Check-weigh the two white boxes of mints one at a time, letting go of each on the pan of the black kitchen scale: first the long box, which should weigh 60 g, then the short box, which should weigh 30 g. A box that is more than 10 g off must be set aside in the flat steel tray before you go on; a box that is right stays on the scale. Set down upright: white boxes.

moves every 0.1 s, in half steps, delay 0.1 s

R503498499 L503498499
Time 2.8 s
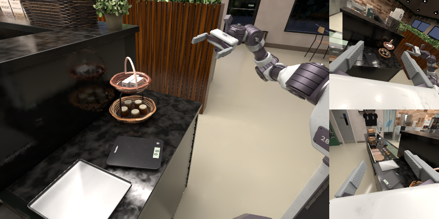C533 R539545422431507428429472565104e637583475 L567523305424507565563482576104e641543207

R503492499 L503492499
R503478499e498480499 L503480499e500482500
R503462499e500464500 L504464500e500464500
R504454500e503454499 L504454500e501454498
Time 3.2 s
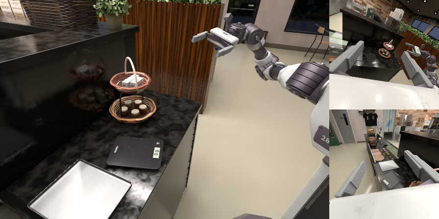C533 R539541422431507428429473565104e636580476 L567519305424507565563482575104e641540207

R504460500e503460499 L504460500e500460500
R504474500e500474500 L503474499e498476499
L503490499e498492499
hold
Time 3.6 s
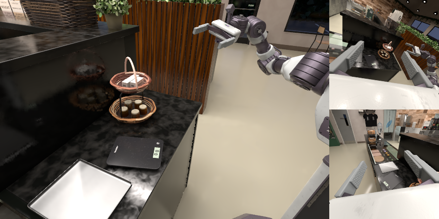C533 R539536423431507428429473565104e637574475 L567514305424507565563482576104e641534207

hold
hold
hold
R485512512506500496480
R463528525512502490500
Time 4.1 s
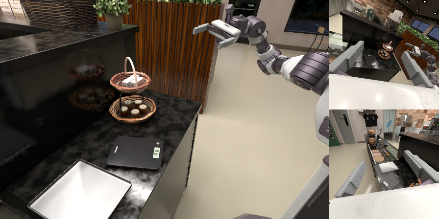C533 R539536423431507428429472565104e636574476 L567514305424507565563482576104e641535207

R435548542519502484500
R421560552522502481500
R412568559524502477500
R409572562526504476500e419428512
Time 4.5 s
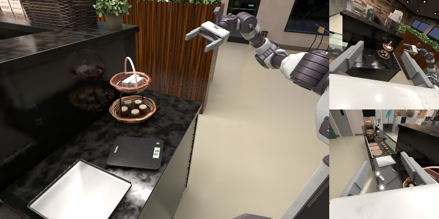C533 R527546431432523430427473562084e628561479 L567514305424507565563482576104e641535207

R408570564529504474500
R407570566529504474500
R407568566528506476500
R413566562527506478500
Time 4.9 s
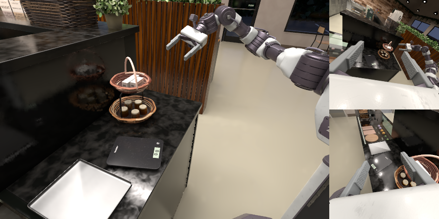C533 R509560443437545437423475559084e609549478 L567514306424507565563482576104e641534207

R439548543521504484500
R468528524512502490500
R487510512507502494500
R495502509
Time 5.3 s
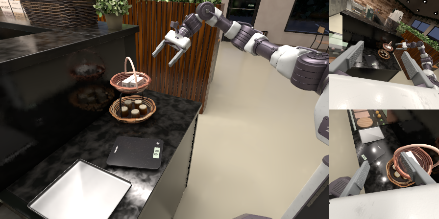C533 R498569451441558444422476557084e595547475 L567514306424507565563482576104e641534207

R493502508505500498500e471500487
R490506509505500498500e473498488
R489512507504502495500e474496488
R491514512e491488495 Le500500500
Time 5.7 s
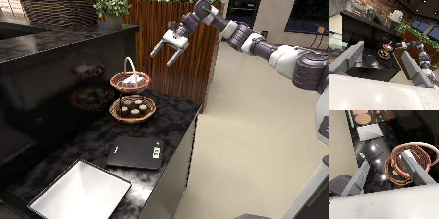C533 R496569453442560446422475557084e591546473 L568514306424507565563482576104e641534207

R493512514503504497500e503476497
R493508512505502498500
R490504505505500498500
R489506502503498497500
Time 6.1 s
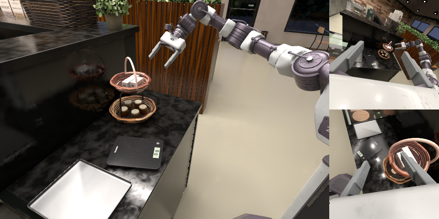C533 R494572455442563448422476558084e590541472 L567514306424507565563482576104e641534207

R488508504503500497500
R489510507504500495500
R480516514507500494500
R469524525512502492500
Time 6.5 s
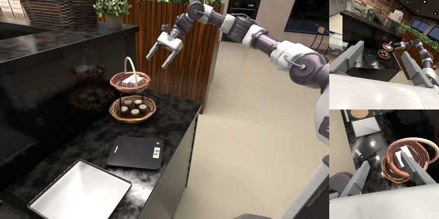C533 R491574456445566449421477557084e588533470 L567514305424507565563482576104e641534207

R461530530512502490500
R458532533515502488500e437454451
R453538536516502487500e425468442
R448540542518502485500e412492437
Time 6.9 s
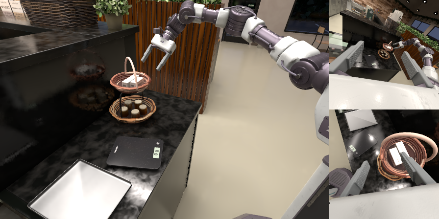C533 R483580462450574455420479555084e577524461 L567514306424507565563482576104e641534207

R448542542516502485500e405522435
R456534537515502488500e418542446
R471526526511502493500
R488510515505502498500
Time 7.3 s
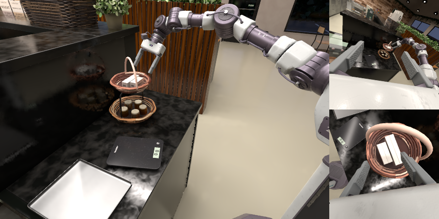C533 R473587469457583463418481554084e561529451 L567514305424507565563482576104e641534207

R498500506
hold
hold
hold
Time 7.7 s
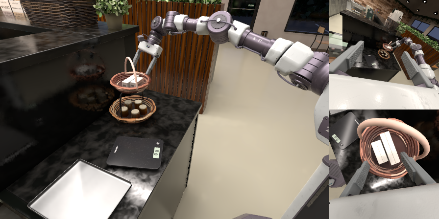C533 R472588471458583465418481554084e559532450 L568514306424507565563482576104e642534207

hold
R505498498
R510496497
R510494497
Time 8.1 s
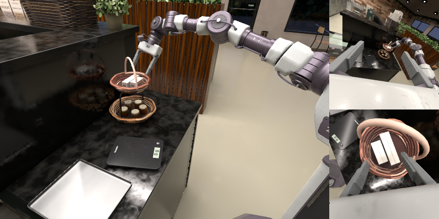C533 R471589471457583465418481554084e560531450 L567514306424507565563482576104e641534207

R508494496
hold
hold
R501500496
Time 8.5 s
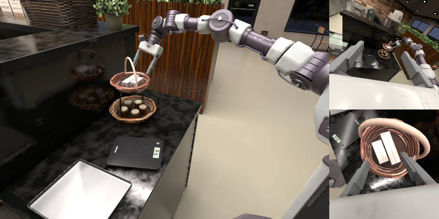C533 R472588470457583465418481554084e560530450 L567514306424507565563482576104e641534207

R496510492502502501500
R488522487
R481534482504502501500
R477540481504502501500
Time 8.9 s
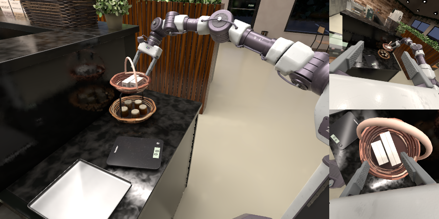C533 R470591469457584466418480554084e559532450 L567514306424507565563482576104e641534207

R479538482
R484534486502502501500
R490526488
R495520490
